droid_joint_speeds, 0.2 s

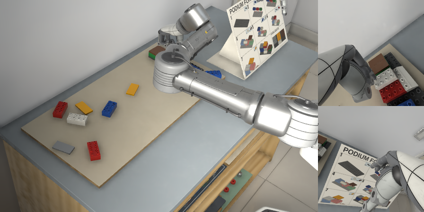R joints 83 60 -40 101 -109 100 -128, 610 -177 300, 0 0 -100, 100 0 0, 104, tips 9 -10 133, 25 112 135, 7 113 135, -11 113 131. L joints 78 45 -75 93 51 -80 85, 776 157 88, 0 0 -100, -95 -30 0, 0, tips 23 -48 86, 18 -52 135, 7 -47 80, -11 -43 71. Torso joints 576. Base. Camera -295 985 979, 60 -45 -66, -54 -84 9

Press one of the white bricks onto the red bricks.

[0.00, 0.00, 0.00, 0.01, 0.00, 0.00, 0.00, 0.00, 0.000, 0.000, 0.000, 0.000, 0.000, 0.000, 0.000, 0.000, 0.000, 0.000, 0.000, 0.000, 0.00, 0.00, 0.00, -0.01, 0.00, 0.00, 0.00, 1.00, 0.000, 0.000, 0.000, 0.000, 0.000, 0.000, 0.000, 0.000, 0.000, 0.000, 0.000, 0.000, 0.001, 0.000, 0.000, 0.00]
